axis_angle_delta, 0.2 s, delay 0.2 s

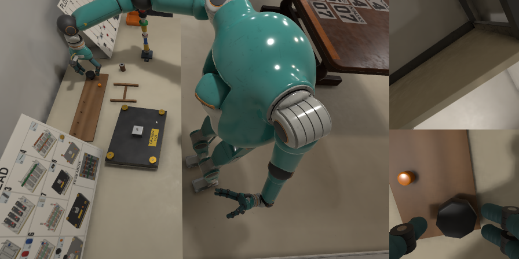R 571 -401 811, 0 0 -100, 92 -38 1, 53, tips 0 -35 145, 12 34 147, -12 35 146. L 102 323 610, 97 -19 14, 7 81 58, 126, tips 0 75 145, 12 -74 147, -12 -74 147. Base. Camera 380 392 1544, -24 -44 -86, -95 30 12

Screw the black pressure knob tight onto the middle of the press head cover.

right position: 0.0 0.0 -1.0; rotation: -0.04 -0.92 -0.40 0.1; gripper: 5.3; thumb: 0.0 -0.1 0.0; index: 0.0 0.0 0.0; middle: 0.0 0.0 0.0
left position: 0.0 0.0 0.0
base: 0.0 0.0 0.0
